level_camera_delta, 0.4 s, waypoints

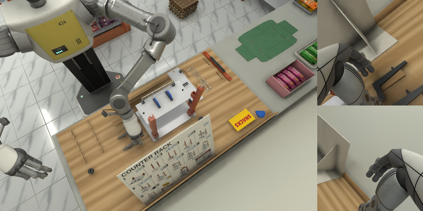R -436 643 28, 40 89 -24, 76 -47 -46, 57, tips 13 14 134, 25 88 136, 6 87 135, -11 44 72. L -140 854 188, 1 100 -4, -49 4 87, 54, tips 13 -16 134, 26 -86 136, 7 -86 135, -11 -44 71. Base. Camera 1701, -2 92 38, 100 2 0

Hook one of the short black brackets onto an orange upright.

R500500500500500500514t496476499i491524499m500460449r500500499 L500500500500500500501t500500500i500501500m500500500r500500500 B500500500
